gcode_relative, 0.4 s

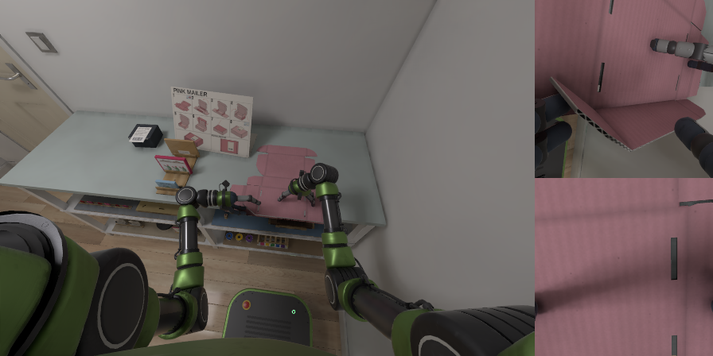R 543 -69 817, 7 -1 -100, 1 -100 1, 126, tips 0 -75 146, 12 74 146, -12 74 147. L 464 125 867, 17 -72 -67, 7 -67 74, 77, tips 0 47 146, 12 -47 147, -12 -47 147. Base. Head 7 54. Camera 104 9 1586, 58 7 -81, 12 -99 0

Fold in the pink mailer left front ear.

T1 G91 G1 X0.0 Y0.0 Z0.0 A0.0 B0.0 C0.0 S116.7
T2 G91 G1 X25.4 Y-47.0 Z4.7 A0.0 B0.0 C0.0 S77.5
